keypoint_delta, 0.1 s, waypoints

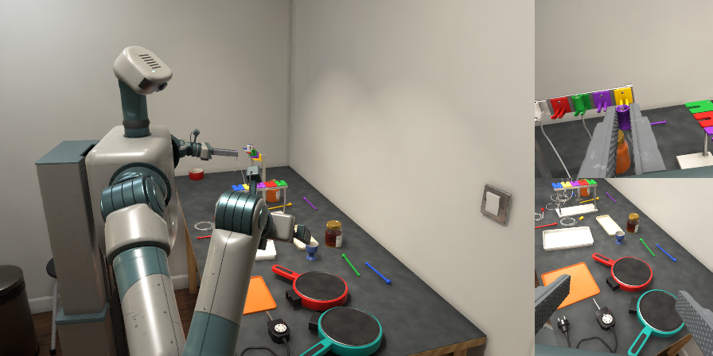R 19 417 819, 24 54 81, 96 2 -29, 128. L -154 548 1911, 95 17 27, 28 0 -96, 15. Base. Camera 836, 0 33 94, 100 0 0

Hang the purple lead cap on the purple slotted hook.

R501500500 L522510539498503507501503494 B500500500
